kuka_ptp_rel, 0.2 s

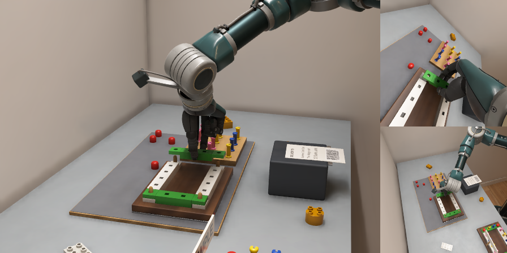R joints 47 103 -74 95 73 -91 142, 226 -637 68, 0 1 -100, -81 -58 -1, 18, tips 15 30 124, 24 63 125, 6 63 125, -10 43 56, -22 42 51. Torso joints 668. Base. Camera 829 74 443, -60 -73 -33, -77 64 0

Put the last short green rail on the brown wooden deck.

PTP_REL {A1 -0.04, A2 -0.06, A3 -0.13, A4 -0.33, A5 -0.02, A6 0.24, A7 -0.21}
GRIP(3.1)
